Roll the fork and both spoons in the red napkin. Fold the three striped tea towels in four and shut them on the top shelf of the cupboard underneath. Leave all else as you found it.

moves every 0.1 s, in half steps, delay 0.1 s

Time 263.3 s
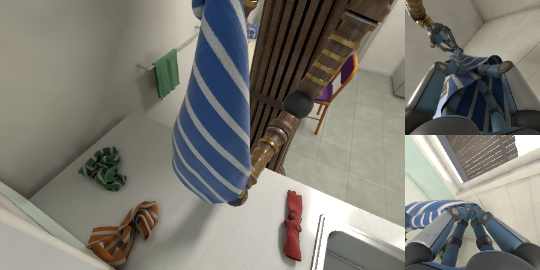C548 R508511323456542421410474536000t500489681i509503683m496508683r489495681e511578403 L507586320470405491416522550043t500532679i532500679m500468679r469500679e592625404

hold
hold
hold
hold
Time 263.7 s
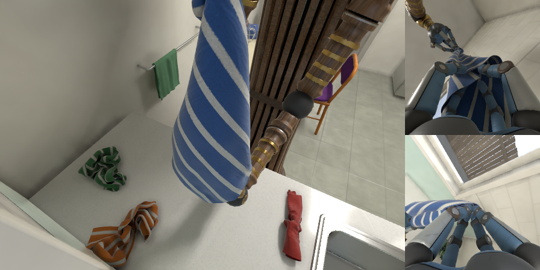C548 R508511323456542421410474536000t500489681i509503683m496508683r489495681e511578403 L507586320470405491416522550043t500532679i532500679m500468679r469500679e592625404

hold
hold
Lt500499500i499500500m500501500r501500500
Lt500495500i495500500m500505500r505500500
hold
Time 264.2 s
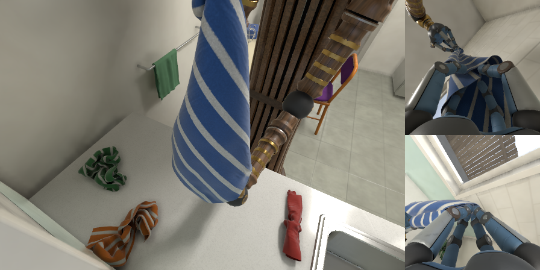C548 R508511323456542421410474536000t500489681i509503683m496508683r489495681e511578403 L507586320470405491416522550043t500531679i532500679m500468679r469500679e592625404

Lt500495500i495500500m500505500r505500500
Lt500495500i495500500m500505500r505500500
Lt500495500i495500500m500505500r505500500
Lt500495500i495500500m500505500r505500500
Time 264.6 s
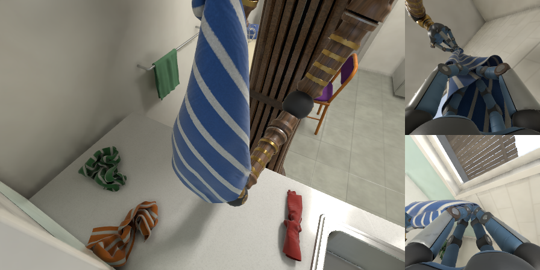C548 R508511323456542421410474536000t500489681i509503683m496508683r489495681e511578403 L507586320470405491416522550032t500525679i526500679m500474679r474500679e592625404

Lt500495500i495500500m500505500r505500500
Lt500495500i495500500m500505500r505500500
Lt500495500i494500500m500505500r505500500
Lt500495500i494500500m500506500r506500500
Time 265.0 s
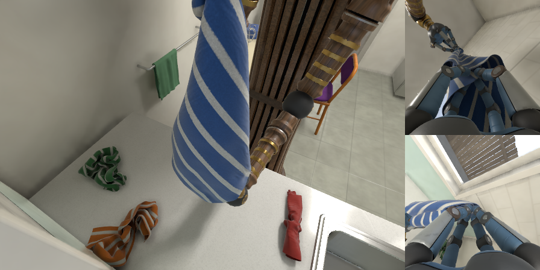C548 R508511323456542421410474536000t500489681i509503683m496508683r489495681e511578403 L507586320470405491416522550018t500518679i520500679m500480679r480500679e592625404

Lt500495500i494500500m500506500r506500500
Lt500495500i494500500m500506500r506500500
Lt500495500i494500499m500506499r506500499
Lt500494499i493500499m500507499r507500499
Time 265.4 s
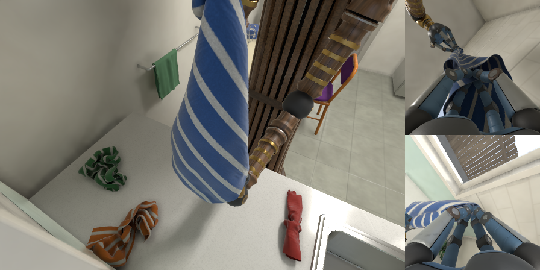C548 R508511323456542421410474536000t500489681i509503683m496508683r489495681e511578403 L507586320470405491416522550008t500513680i514500680m500486680r486499680e592625404

Lt500493499i493499499m501507499r508501499
Lt500492499i491499500m501508499r504501498
Lt500491499i490499500m501505499
Lt500490498i488499497m502507496r507502496
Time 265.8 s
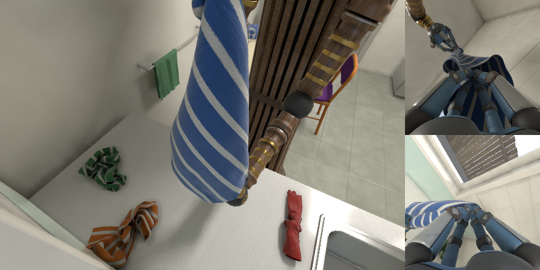C548 R508511323456542421410474536000t500489681i509503683m496508683r489495681e511578403 L507586320470405491416522550005t500511682i512501683m498487682r486498682e592625404

Lt500486492i478499490m502521489r521503490
Lt500479486i466500481m502533481r533503483
Lt500474481i459500473m502540475r539503476
Lt500474482i459499473m502540475r539502476
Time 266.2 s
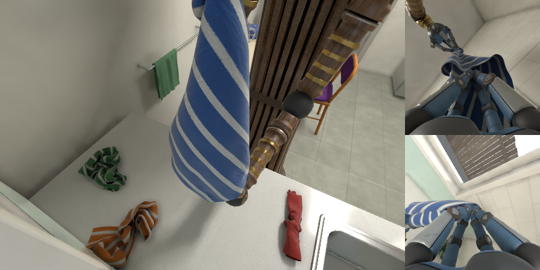C548 R508511323456542421410474536000t500489681i509503683m496508683r489495681e511578403 L507586320470405491416522550002t500510682i510501684m498488683r489498682e592625404

Li459499474
hold
hold
Lr538500475
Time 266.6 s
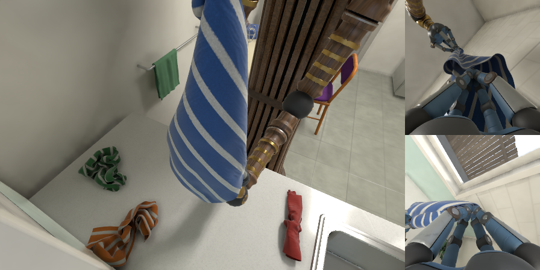C548 R508511323456542421410474536000t500489681i509503683m496508683r489495681e511578403 L507586320470405491416522550001t500511682i511503684m498490683r490500683e592625404

hold
hold
hold
hold
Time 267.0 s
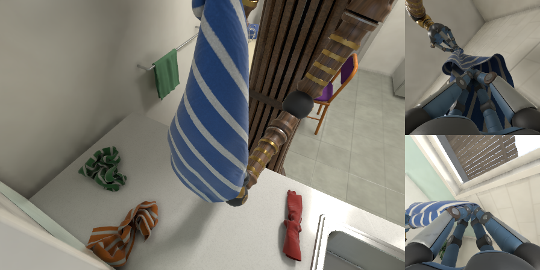C548 R508511323456542421410474536000t500489681i509503683m496508683r489495681e511578403 L507586320470405491416522550001t500511682i511503684m498490683r490500683e592625404

hold
hold
hold
hold
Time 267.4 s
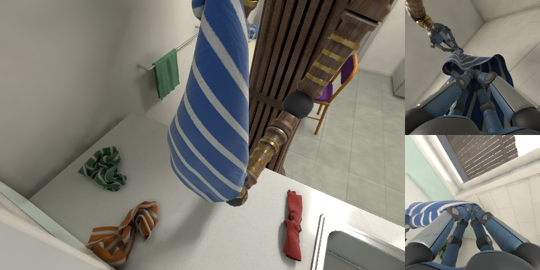C548 R508511323456542421410474536000t500489681i509503683m496508683r489495681e511578403 L507586320470405491416522550001t500511682i511503684m498490683r490500683e592625404

hold
hold
hold
hold
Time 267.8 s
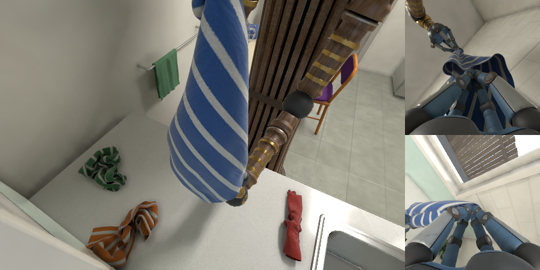C548 R508511323456542421410474536000t500489681i509503683m496508683r489495681e511578403 L507586320470405491416522550001t500511682i511503684m498490683r490500683e592625404

hold
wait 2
R500498506500500504500 L502496505500508500500
R498500506503498510500 L504496506501516498500
R497500507504496512500 L508496507501526498500
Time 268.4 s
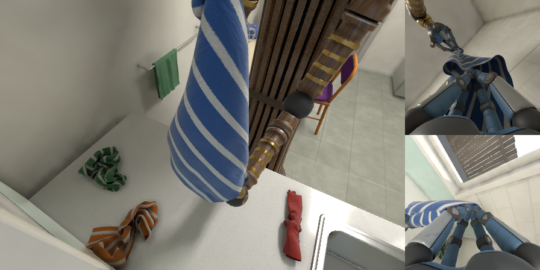C548 R508511323455542421411471535000t500489681i509503683m496508683r489495681e510578403 L507586321470405493418522553001t500511682i511503684m498490683r490500683e593625404

R496500509505494515500 L509498510499532497500
R496502509504492517500 L509498510499536497500
R496502509504492519500 L507496509501536498500
R496502509504494519500 L507496509501536498500
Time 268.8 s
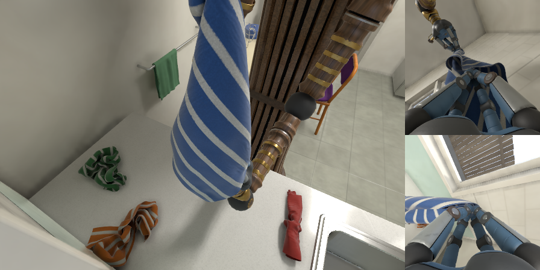C548 R507512324454539420413460530000t500489681i509503683m496508683r488495681e507579404 L509586322467406500434523572001t500510682i511502684m498490683r489500683e594625402

R496502509504494519500 L509496510499536497500
R496502509504492519500 L509496510499536497500
R496500509504492519500 L510496508501536498500
R496502509504492517500 L506496511499536497500
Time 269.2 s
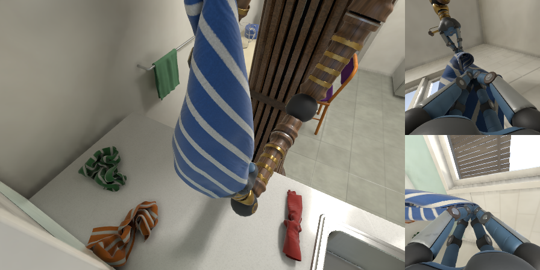C548 R506513325453535419419447524000t500489681i509503683m496508683r488495681e504581407 L511585324467406509456524587001t500510681i510502684m498490683r489500683e594624400

R496502509506494517500 L507496509499536497500r539500474
R496502509506494519500 L507496509501536498500
R496500509504492519500 L509494510501536498500
R496502509504492519500e474508518 L509494510499536497500
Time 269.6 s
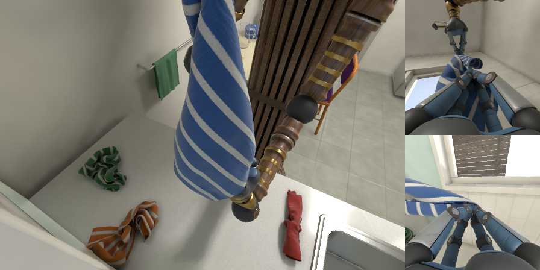C548 R505513326453531418426435518000t500489681i509502683m496508683r488495681e500583409 L512585326469407517482524595000t500510681i510501684m498490683r489500683e593623396

R496502509504494519500 L507496509499534497500
R496502509504494519500 L506496511499536497500
R496500509504492517500 L509496510499536497500
R496502509506492517500 L509496510501536498500
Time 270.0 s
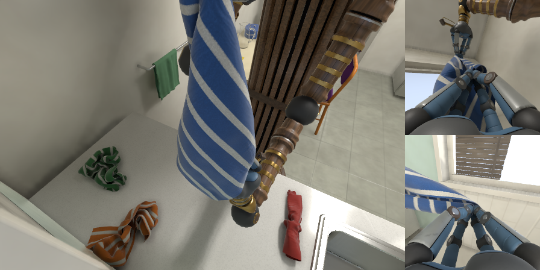C548 R505514327453527416435425512000t500489681i509502683m497508683r488495681e496585413 L514584327473407526509524597000t500509681i510501684m497490683r489500684e592621392

R496504509506492519500 L509496510501536496500
R494504511506494519500 L510496508501534492500
R494506511506494517500 L510498508502534490500
R493508512506494517500 L513498505502532488500
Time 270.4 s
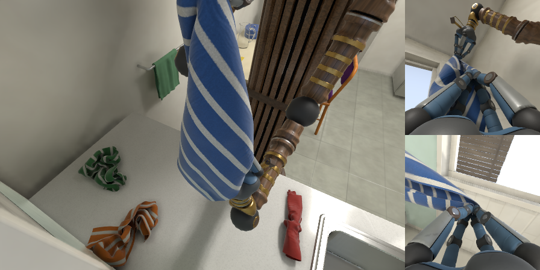C548 R503515328454524415445416506000t500489681i509502683m497508683r488496681e492586416 L516584329476408531535522591000t500509681i510500684m497490683r488500684e591620390

R493508512508496518500 L513500505503532486500
R489508511508496518500 L513500505505534487500
R491510512508496518500e475508520 L513498505505534487500
R489512513508496518500e474510524 L513498505503532486500
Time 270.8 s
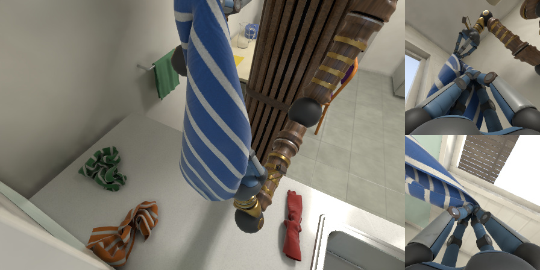C548 R502517330454523414456410500000t500489682i509502683m497508683r488496681e488588419 L518584329476409534556515581000t500509681i510500684m496490683r488501684e593621389

R491512512508494518500e478510524 L511500504503532486500
R491510512508494518500e481510523 L511500504505532487500
R491510512508496518500e479510522 L513498505505532487500
R491510512506496517500e480510524 L513498505503534486500
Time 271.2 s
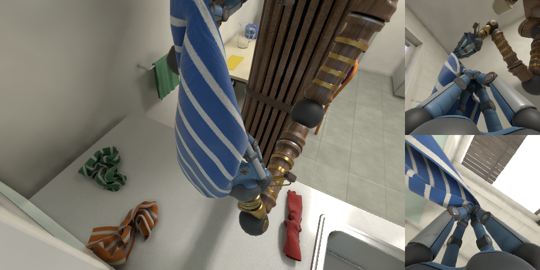C548 R499520332454521414470405492000t500489682i509502683m497508683r488496681e483590424 L521585330475411537578505563000t500509681i510500684m496490683r488501684e595621388

R491510512508496518500 L514498503503534486500
R489510513508496518500 L513498505505532487500
R491510514508496518500 L513500505505532487500
R491510514508496518500 L513500505502534488500
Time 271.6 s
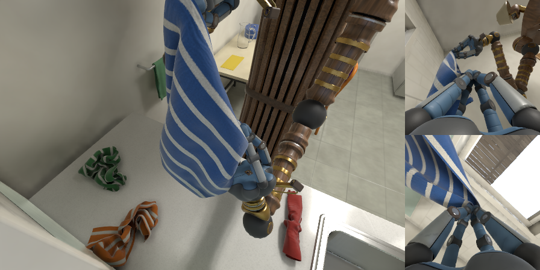C548 R497522334453520414482402487000t500489682i509502683m497508682r488496681e479591429 L524585330475412540590495544000t500509681i510500684m496490683r488501684e596621387

R491512512508494518500 L511498504502534488500
R489512511508494518500 L511498504503532486500
R492510510506496517500 L511500504503532486500
R494506511507496515500 L511500504504528489500
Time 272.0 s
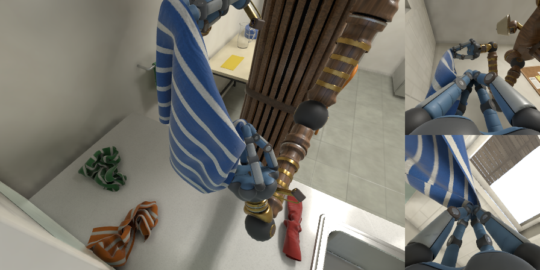C548 R495525336454518413498402480000t500489682i509502683m497508682r488496681e476593434 L526585331477413544597483517000t500509681i510500684m495490683r488501684e597621386

R496506509506496513500 L509498504504524491500
R497504507505498510500 L509498505503518493500m505538475
R495504507 L507498505502512494500
R498502506501500503500e490500509 L503500503501506498500
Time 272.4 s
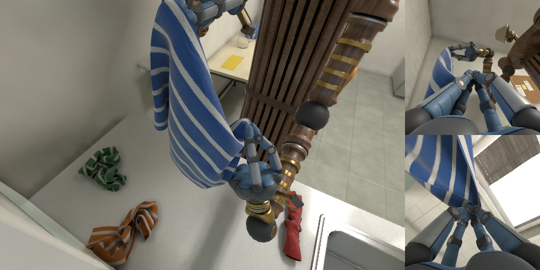C548 R493527337454518413507403477000t500489682i509502683m497508682r488496681e473594437 L528585331479413545597477501000t500509681i510500684m495490683r488502684e598621385

hold
L501498503
hold
hold
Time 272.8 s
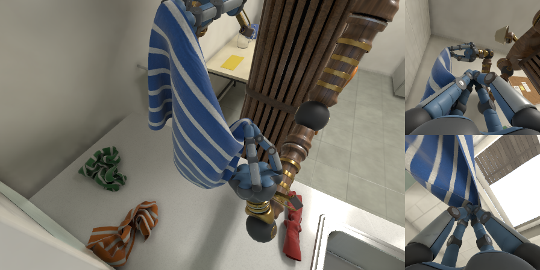C548 R493527337454518413508403476000t500489682i509502683m497508682r488496681e472594438 L528585331479413546597476499000t500509681i510500684m495491683r488502684e598621385

hold
R503498503
hold
hold
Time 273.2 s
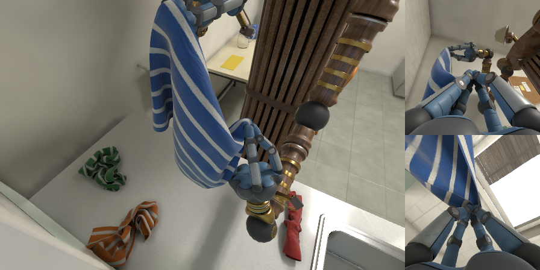C548 R493527337454518413508403476000t500489682i509502683m497508682r488496681e472594438 L528585331479413546597476499000t500509681i510500684m495491683r488502684e598621385

hold
hold
hold
hold
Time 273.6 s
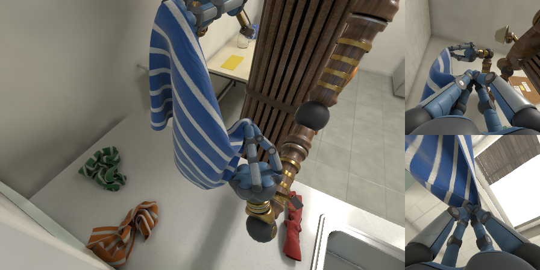C548 R493527337454518413508403476000t500489682i509502683m497508682r488496681e472594438 L528585331479413546597476499000t500509681i510500684m495491683r488502684e598621385

hold
hold
hold
hold
hold
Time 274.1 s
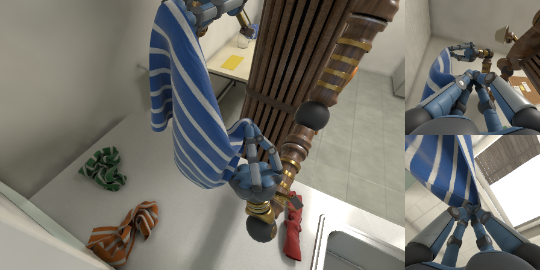C548 R493527337454518413508403476000t500489682i509502683m497508682r488496681e472594438 L528585331479413546597476499000t500509681i510500684m495491683r488502684e598621385

hold
hold
hold
R497504507502498505500 L501500503500504494500
R493512512507496509500 L503502503503508486500
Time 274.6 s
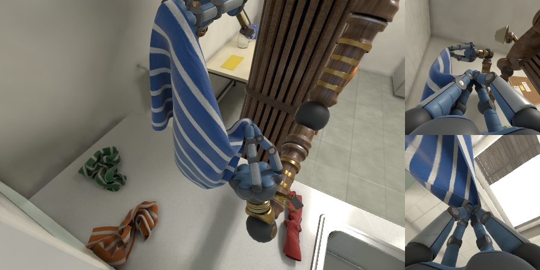C548 R493527337454518413508403476000t500489682i509502683m497508682r488496681e472594438 L528585331479413546597476499000t500509681i510500684m495491683r488502684e598621385

R487518517510494512500 L504504506506512479500
R487520518513492516500 L504504506507514475500
R484524520514492518500 L504506506508516473500
R482524519514492518500 L503508503508516473500
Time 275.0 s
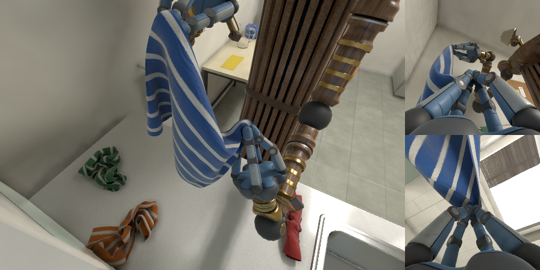C548 R491531340456520412518406470000t500489682i509502683m497508682r488496681e470596444 L528587331471415544592463490000t500509681i510500684m495491683r488502684e602623388

R483526517515492516500 L503508503509516471500
R482524519515492516500 L505506504509516471500
R484524520516492519500e475500538 L505508504508516473500
R484524520516492519500e475498538 L506506502508516473500
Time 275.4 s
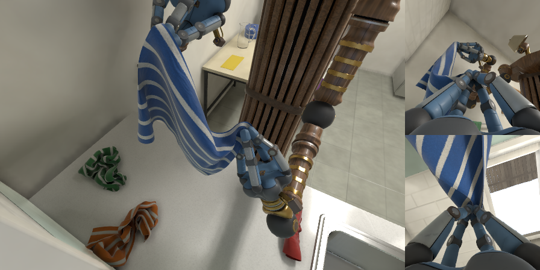C548 R486538344459524412534414461000t500489682i509501683m497508682r488496681e466598452 L528589332457420543579444474000t500509681i510500684m495491683r488502684e607626392

R484526520515494516500e479500539 L505506504508516473500
R484526520515494516500e479500539 L503506503509516471500
R485524518514492518500 L503506503509516471500
R485524518514492518500 L505506504508516473500
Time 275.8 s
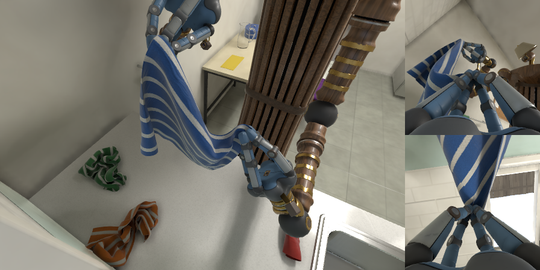C548 R482544347460528413547425454000t500489681i509502683m497508682r488496681e461598460 L528591332447428544561431461000t500509681i510500684m495491683r488502684e611627394

R482526519515492516500 L505506504508516473500
R482526519515492516500 L503506503508516473500
R485526518515492516500 L503506503508516473500
R485526518515492516500 L505506504508516473500
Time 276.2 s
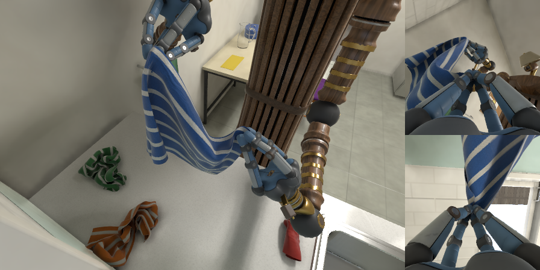C548 R479549350461531413558435451000t500489681i509501683m498508682r488496681e458598469 L529593332439435546544424451000t500509681i510500684m495491683r488502684e614628395

R485528518515490516500 L503506503508516473500
R485530518515488516500 L501508503509514471500
R485530518513486516500e478490552 L499508504503510469500
R485530518513486516500e478488552 L498510506499504470500
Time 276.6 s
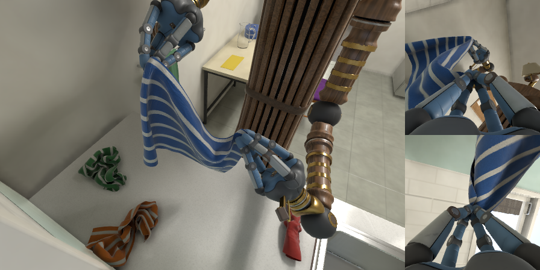C548 R475557354463536414571451449000t500489682i510501684m498507682r488496681e454597478 L528595333431447550518421441000t500509681i510500684m495491683r487502684e616628395

R484530520516488515500 L495510507497500469500
R485530518516488515500 L493510508495500468500
R485530516513486516500 L492510505493500467500
R485532516513486516500 L492512503493498467500
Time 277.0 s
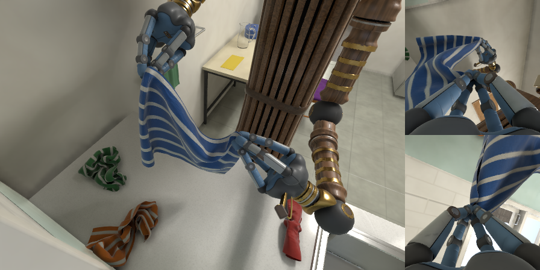C548 R471564358467541415580464452000t500489682i510501684m498507682r488496681e450595489 L526599334421466551498418443000t500509681i510500684m495491683r487503684e617629396

R485530518514486514500 L492512505496498466500
R485530518514486514500 L491510507496500466500
R487530518513488516500 L491510507495500468500
R487530517513488516500 L491512507493498467500
